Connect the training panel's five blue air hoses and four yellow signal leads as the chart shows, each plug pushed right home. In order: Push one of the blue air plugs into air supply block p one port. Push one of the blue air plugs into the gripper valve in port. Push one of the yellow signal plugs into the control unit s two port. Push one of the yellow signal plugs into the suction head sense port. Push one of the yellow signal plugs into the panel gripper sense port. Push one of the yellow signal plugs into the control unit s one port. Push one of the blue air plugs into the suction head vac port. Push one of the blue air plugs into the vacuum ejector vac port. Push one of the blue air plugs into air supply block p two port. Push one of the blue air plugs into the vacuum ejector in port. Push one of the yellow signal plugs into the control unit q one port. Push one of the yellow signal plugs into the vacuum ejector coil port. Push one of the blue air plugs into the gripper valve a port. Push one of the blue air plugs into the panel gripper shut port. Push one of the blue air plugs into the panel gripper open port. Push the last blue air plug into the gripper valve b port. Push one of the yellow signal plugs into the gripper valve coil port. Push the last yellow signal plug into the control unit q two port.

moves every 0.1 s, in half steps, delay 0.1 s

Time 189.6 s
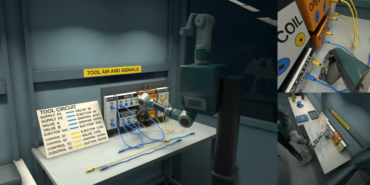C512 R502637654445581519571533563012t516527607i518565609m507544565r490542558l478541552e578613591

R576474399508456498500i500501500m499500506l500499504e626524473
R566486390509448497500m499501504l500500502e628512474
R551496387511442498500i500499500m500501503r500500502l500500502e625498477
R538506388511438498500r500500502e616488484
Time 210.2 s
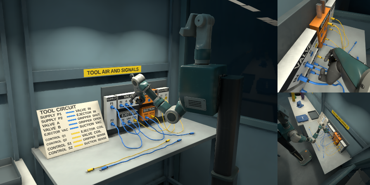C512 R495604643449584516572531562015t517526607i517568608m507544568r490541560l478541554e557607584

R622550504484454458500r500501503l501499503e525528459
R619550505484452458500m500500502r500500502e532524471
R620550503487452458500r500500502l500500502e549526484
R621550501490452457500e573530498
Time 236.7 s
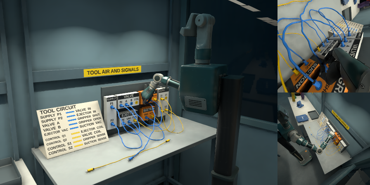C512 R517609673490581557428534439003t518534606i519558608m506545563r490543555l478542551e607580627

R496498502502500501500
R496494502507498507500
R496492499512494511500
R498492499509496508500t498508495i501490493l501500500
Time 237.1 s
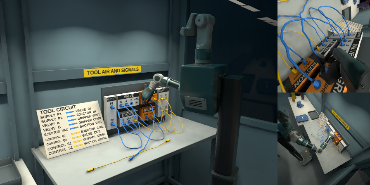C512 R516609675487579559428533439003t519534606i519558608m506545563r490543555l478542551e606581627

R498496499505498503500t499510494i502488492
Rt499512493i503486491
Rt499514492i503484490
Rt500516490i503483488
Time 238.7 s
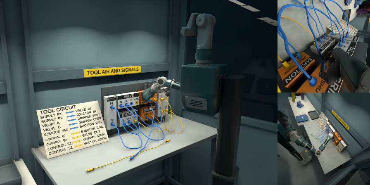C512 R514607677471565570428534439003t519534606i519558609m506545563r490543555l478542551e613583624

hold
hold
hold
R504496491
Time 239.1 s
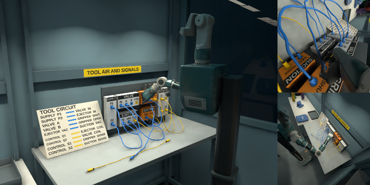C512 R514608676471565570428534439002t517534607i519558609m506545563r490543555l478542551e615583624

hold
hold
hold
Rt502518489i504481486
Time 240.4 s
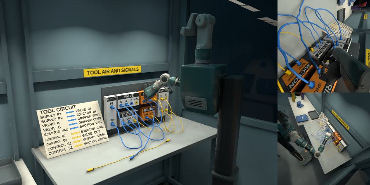C512 R518601663476572565422525443011t516528607i518564609m506545564r490542557l478541552e621581624

R485536375454540508500t501501499m500500506l500500503e490558465
R482544375454540508500l500500503e485562457
R484546376454540508500i500499499m500501502r500500502l500500502e485564450
R484548376454540508500m500500501r500500502
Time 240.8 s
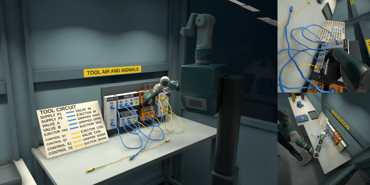C512 R516608636487589543407504463015t517526606i517568608m506544573r490540563l478540557e619592617

R482550378454540508500r500500502
R479554380454540508500r500500502l501500501
R476560384454540508500
R474564387456538509500e489568390
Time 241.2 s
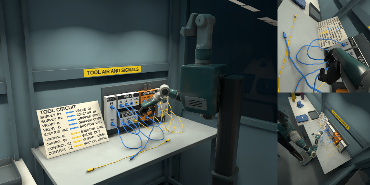C512 R512620609490599513401491493014t517526607i517567607m506544574r490540565l478540559e615607602

R469570391456538509500l500499501
R466576396454540508500
R464582399457540507500
R463584404458538508500e499522386
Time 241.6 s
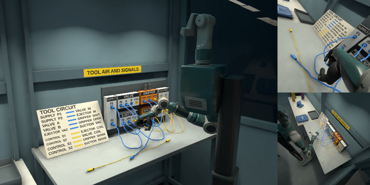C512 R506635585483597483404488526014t517526607i517567607m506544574r490540566l479539560e613620577

R464576414467530507500e503508437
R466568425476520503500e500502481
R469556441486512503500e496500507
R475542457e493500517
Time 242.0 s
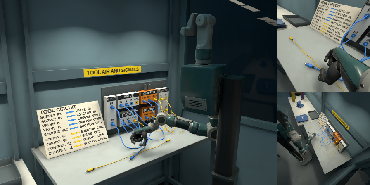C512 R497651566474589464413494549014t517526607i517567607m506544574r490540566l479539560e613623561

R488524475e496500514
Re500500507
hold
hold
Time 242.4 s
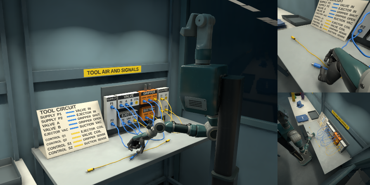C512 R494657560472588462414495551014t517526607i517567607m506544574r490540566l479539560e611623563

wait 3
R498502499
hold
hold
R501498498
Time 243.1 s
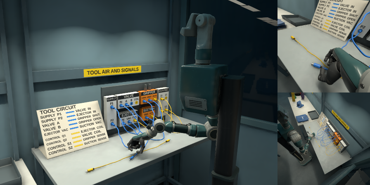C512 R494658560472588462414495551014t517526607i517567607m506544574r490540566l479539560e611623564

hold
hold
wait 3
R494508487
R491518477499502502500e494502494
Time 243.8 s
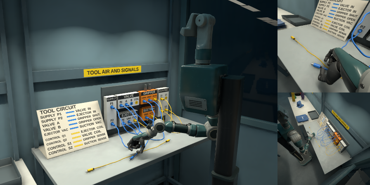C512 R494657560472588462414495551014t517526607i517567607m506544574r490540566l479539560e611623564

R490522475e496500502
R494522484e497498508
R497522491e497500505
R499522497
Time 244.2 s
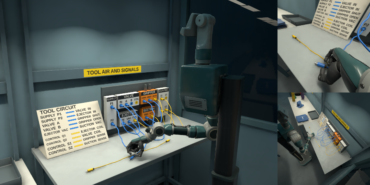C512 R492662557471588462415495552014t517526607i517567607m506544574r490540566l479539560e610623563

R501518498
R501514498
hold
R499504497
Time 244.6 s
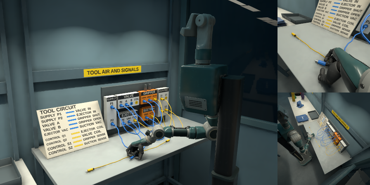C512 R492665557471588462415495552014t518527606i517567607m506544574r490540566l479539560e610623564

hold
hold
R499502497t499501500i500499500
R499500497t499505500i500495500
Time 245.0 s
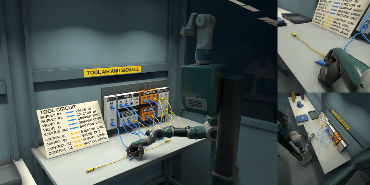C512 R492666557471588462415495552014t518527606i517567607m506544574r490540566l479539560e610623564

hold
R499498497t500504500i501495500
Ri500495500
Ri500495500
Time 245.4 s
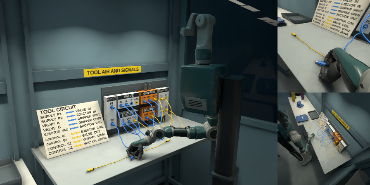C512 R492665556471588462415495552006t517532606i518562608m506543574r490540566l479539560e610623564

Rt500502500i500495500
Rt500503500i500499500
Rt501502499i501497498
Rt501510495i502489494m500500498r500501498l500501498
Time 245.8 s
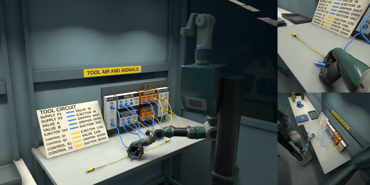C512 R492665556471588462415495552003t517533606i518559608m506543574r490540566l479539560e610623563

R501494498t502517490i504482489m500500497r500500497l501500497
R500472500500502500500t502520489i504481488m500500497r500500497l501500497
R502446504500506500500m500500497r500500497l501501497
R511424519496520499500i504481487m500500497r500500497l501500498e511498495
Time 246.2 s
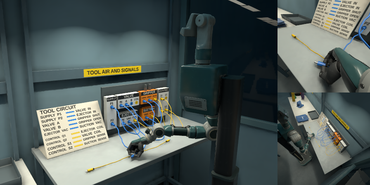C512 R492661557471588462415495553001t518534606i518557608m506544571r490540563l479539557e610623563

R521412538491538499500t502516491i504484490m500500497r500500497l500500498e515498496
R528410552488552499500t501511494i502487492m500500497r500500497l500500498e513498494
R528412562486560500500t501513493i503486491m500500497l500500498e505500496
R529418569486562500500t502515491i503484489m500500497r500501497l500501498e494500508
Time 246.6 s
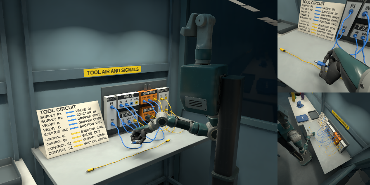C512 R496643566460585466435499576001t518534606i521557609m506544567r491540559l479540554e612623562

R526422580486562500500t503518489i501482487m500500497l500501498e482502517
R526426591486562500500t503519488i504481486m500501498e469500532
R523430599484562499500r499501499l500501499e455500540
R522434608484562499500m500501499e444496552
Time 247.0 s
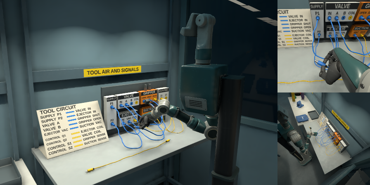C512 R502626585447582478475509596001t518535606i518557608m506544563r491541557l479541552e609623565

R519438613486562500500r499502499e435492551
R513446614486562500500e431484560
R508454611486564500500e423482552
R503464608486564500500e421476553
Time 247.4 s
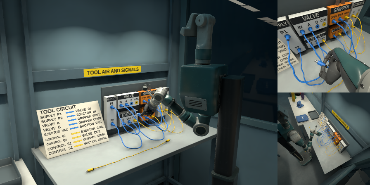C512 R505614610440580495519521596001t518535606i518557608m506545563r490543556l478542551e597621576

R495474602484562499500e423470555
R489482600485562497500e418466544
R482490596487560498500e416464529
R470500588491548499500e423464526
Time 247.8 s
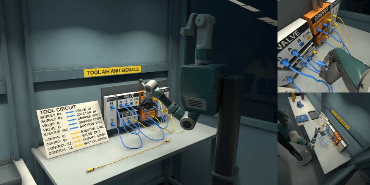C512 R503609633442581513560531574001t518535606i518557608m506545563r490543556l478542551e580615586

R460506579493532500500e435462526
R463506559497518501500
R472504539
R483504518
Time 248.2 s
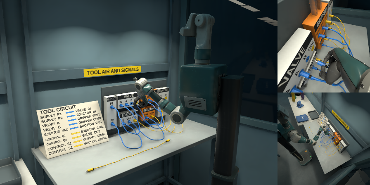C512 R496610649446581521574534558001t518535606i518557608m506545563r490543556l478542551e566608591

R491502506
R497498501500500500500t501516490i503484489
Rt501511494i503488493m500501499r500501499l500501499
Rt500508495i502490494
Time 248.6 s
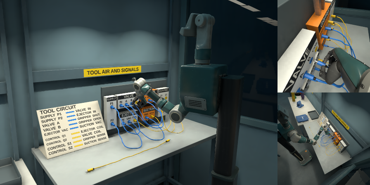C512 R494611652446581521574534558001t518535606i520557609m506545562r490543556l478542551e564606592

R501500496
Rt501509495m500499500
hold
hold
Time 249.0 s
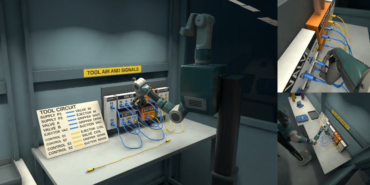C512 R494611651446582521574534558002t517534606i519557608m506545562r490544555l478543550e564606592

R501498496
hold
hold
hold
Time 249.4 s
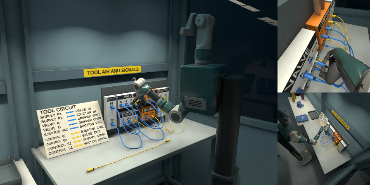C512 R494611651446582521574534558002t518534606i519557608m506545562r490544555l478543550e564606592

hold
hold
hold
R493504500
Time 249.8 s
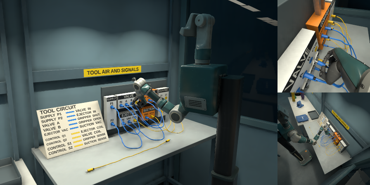C512 R494611651446582521574534558002t518534606i519557608m506545562r490544555l478543550e564606592

R487510506500502500500
R487506508
R490498508
R494494506
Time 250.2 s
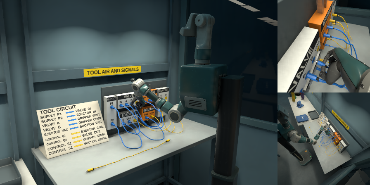C512 R492612653446582521575534557002t518534606i519557608m506545562r490544555l478543550e562606592

R498494503
R502492501
R502486501t502511494i501489493m500500501r500500501l501499501
R503484502t503513493i502487492
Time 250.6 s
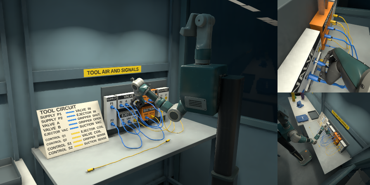C512 R492611654446582521575534557002t517534606i519557608m506545562r490544555l478543550e561605593

R503484502t503515491i503485490
R503488502t503517490i504484489
Rt503519488i504482487
Rt503520488i504481486
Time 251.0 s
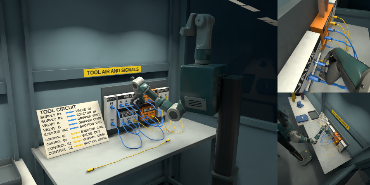C512 R492610655446582521575534557002t517534606i518557609m506545563r490543556l478542551e561604594

hold
hold
R497494505
R491494511
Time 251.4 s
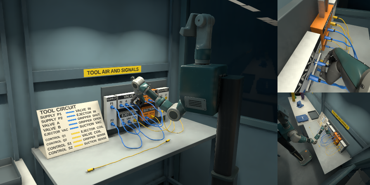C512 R492609655446582521575534557001t517535606i518557609m506545563r490543556l478542551e561604594

R487492516
R485492516
R486494514
hold
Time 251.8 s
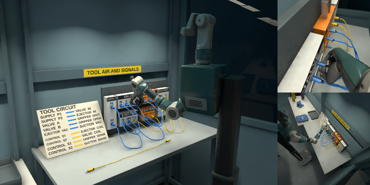C512 R490609657447582521575534557001t515535606i518558609m506545563r490543556l478542551e559602595

hold
hold
R502496497
R508498488
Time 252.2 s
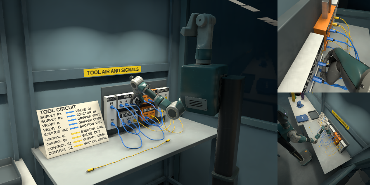C512 R490609657447582521575534557001t515535606i518558609m506545563r490543556l478542551e559602595

R509498487
Rt504517489i504482487r500500499
Rt503518488i504481486
Rt503519487i505480485
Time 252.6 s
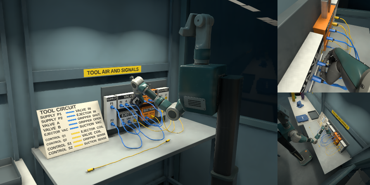C512 R490609656446582521575534557001t517535606i518558609m506545563r490543556l478542551e560603594

Rt502515492i503484490
Rt500505497i501494497
R504496493t500499500i500501500
R503498495t500499500
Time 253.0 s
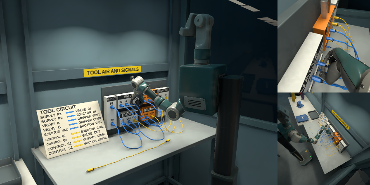C512 R491609656446582521575534557002t518534607i518558610m506545563r490543556l478542551e560603594

R503496495t500498500i500502499
R509484487t500497500i500503500e503498507
R516468472t499494500i499507499m500500502r500499502l500499501e507500504
R518460447t499493501i499508499m500499506l501498503e501508488
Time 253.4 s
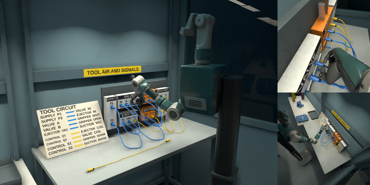C512 R492606654446581522575534557006t517531607i518561609m506545563r490543556l478542551e561603594

R515460426503496499500t500496500m500498507r500498506l500498505e467520430
R500476406504486498500m500499507r500499504e465530405
R481504387507470497500m500500505e502532432
R469522381508458498500m500501504r500500502l501500502e533534462
